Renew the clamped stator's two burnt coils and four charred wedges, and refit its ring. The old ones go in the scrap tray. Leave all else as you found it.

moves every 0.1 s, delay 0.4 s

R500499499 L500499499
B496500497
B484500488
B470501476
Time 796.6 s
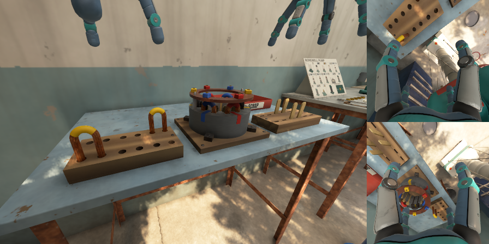C523 R567485329500600500414500449126t500427623i572500623m500572623r428500623e626434286 L479490293500600500586500551126t500573623i573500623m500427623r427500623e418449255 E470523

R505497494 L505496495 B457501466
B449500460
B444499454
B441499445
B449501441
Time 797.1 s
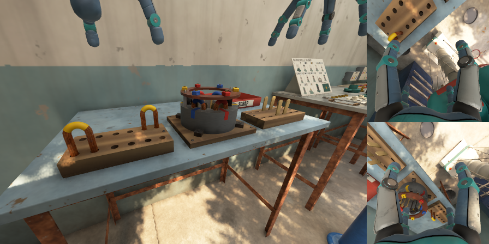C523 R567485329500600500414500449126t500427623i572500623m500572623r428500623e626434286 L479490293501600500586500551126t500573623i573500623m500427623r427500623e418449255 E470523

B460503463
B472501477
L498497495 B486499486
R497502508 B497500487
B500501487
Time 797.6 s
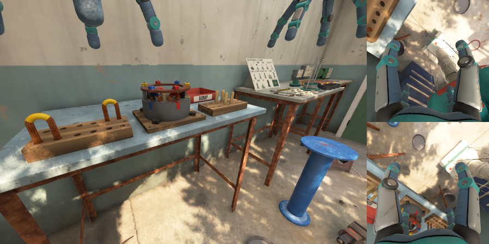C523 R567486329499600499414499449126t500427623i572500623m500572623r428500623e625434286 L479490293500600500586500551126t500573623i573500623m500427623r427500623e418449254 E470523

B500501480
R504496493 B500500474
B501499466
R500501502 B501498455
L500500501 B501498447
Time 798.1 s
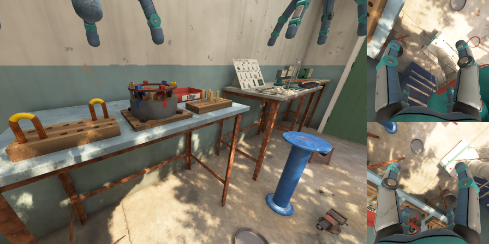C523 R567485329500600500414500449126t500427623i572500623m500572623r428500623e626434286 L479490293501600500586499551126t500573623i573500623m500427623r427500623e419449255 E470523

B500496442
B500494439
B500493431
R501499500 B500491426
B501489424
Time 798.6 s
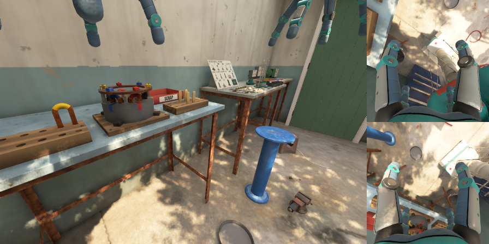C523 R567485329500600500414500449126t500427623i572500623m500572623r428500623e626434287 L479490293500600500586499551126t500573623i573500623m500427623r427500623e418449255 E470523

B502486422
B502484420
R501499500 L501499500 B503483420
B503480422
B504477427
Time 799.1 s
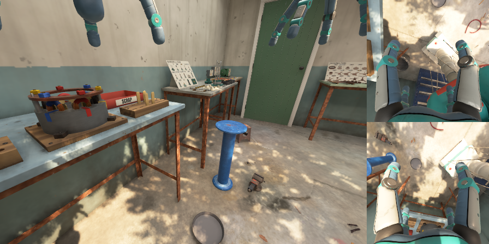C523 R567485329500600500414500449126t500427623i572500623m500572623r428500623e626434286 L479490293500600500586500551126t500573623i573500623m500427623r427500623e418449255 E470523

B504476430
L500499500 B503474436
R499499500 B502471444
B502469440
R501499500 B502467445
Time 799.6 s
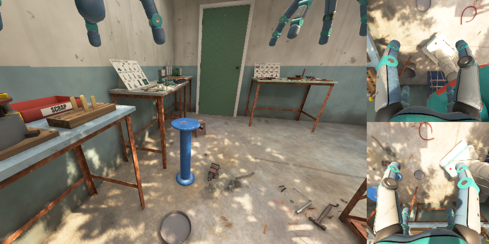C523 R568485329500600500414500449126t500427623i572500623m500572623r428500623e626434286 L479490293500600500586500551126t500573623i573500623m500427623r427500623e418449255 E470523

B502465461
B501463467
B501462471
R500499500 B500460481
B499459489
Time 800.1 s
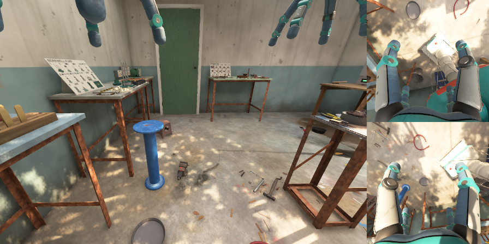C523 R568485329499600500414499449126t500427623i572500623m500572623r428500623e626434286 L479490293500600500586500551126t500573623i573500623m500427623r427500623e418449255 E470523

B498458491
B498458495
L501498498 B499457501
R500499500 B503457509
B509457526
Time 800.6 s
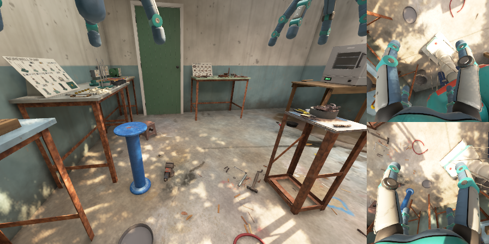C523 R567485329500600500414500449126t500427623i572500623m500572623r428500623e626434286 L479490293501600500586500551126t500573623i573500623m500427623r427500623e419449255 E470523

R499499501 L499499500 B514457545
B518458561
R498499500 B522460573
L499499500 B527463581
B531465589
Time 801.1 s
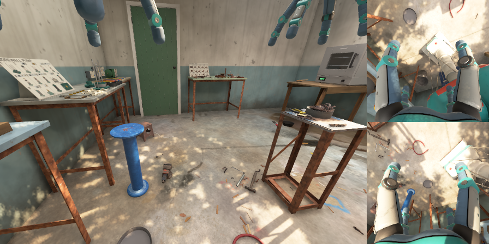C523 R567485330500600500414500449126t500427623i572500623m500572623r428500623e625434287 L479490293500600500586500551126t500573623i573500623m500427623r427500623e418449255 E470523

R499499501 B534467596
B538471601
R499499501 L499499500 B540474604
B542477608
R499499500 L499499499500499500500 B545481611
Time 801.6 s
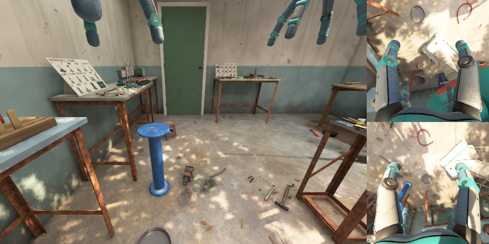C523 R567485330500600500414500449126t500427623i572500623m500572623r428500623e625434287 L479490293500600500586500551126t500573623i573500623m500427623r427500623e418449255 E470523

R499499500500499500500 B547485611
B547488612
B547491611
R500499499 B547495608
B547499604
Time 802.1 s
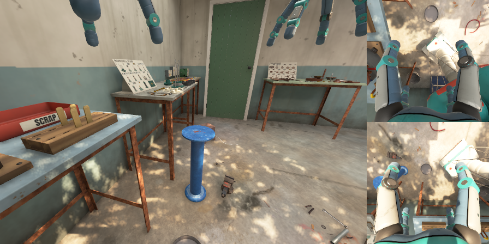C523 R567485330500600500414500448126t500427623i572500623m500572623r428500623e625434287 L478490292500600500586500551126t500573623i573500623m500427623r427500623e418449255 E470523

B545501601
R499498499 B543504591
B540506577
B536509559
R500499499 L500499499500501500500 B532510542
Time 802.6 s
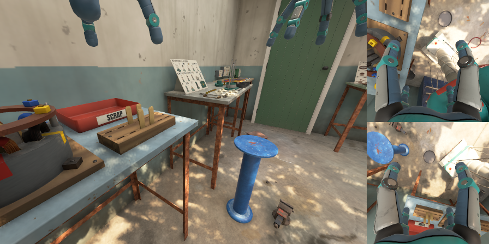C523 R567485330500600500414500448126t500427623i572500623m500572623r428500623e625434287 L478490293500600500586500552126t500573623i573500623m500427623r427500623e418449255 E470523

R501499499500501500500 L501499499 B527512523
R502499499 B521514509
R503499497 L503498499 B515515501
R502498497 B509516492
B503516487
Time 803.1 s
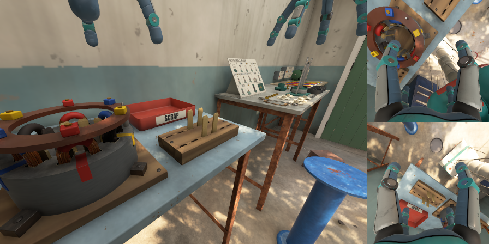C523 R567485329500600500414500449126t500427623i572500623m500572623r428500623e626434287 L478490292501600500586499551126t500573623i573500623m500427623r427500623e418449254 E470523

hold
hold
hold
hold
hold
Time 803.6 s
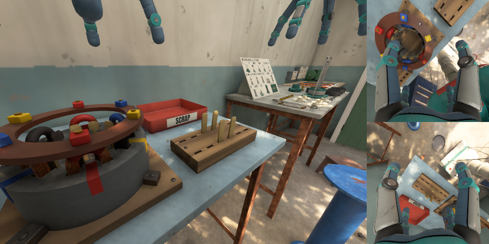C523 R567485329500600500414500449126t500427623i572500623m500572623r428500623e626434286 L479490293500600500586500551126t500573623i573500623m500427623r427500623e418449255 E470523

hold
B500500500
R500494499e498491497 L500494499e500495500
R500487500e496478494 L500487500e500487499
R501478498e495470493 L501478498e501479499
